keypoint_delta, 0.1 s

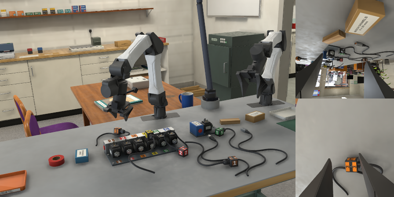R -150 483 1322, -18 98 12, 92 21 -33, 50. L 475 438 1412, -50 70 -51, 64 -10 -76, 75. Camera 551, -2 29 96, 100 6 0

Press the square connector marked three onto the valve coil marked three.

R486501500508509469519497518 L500500500
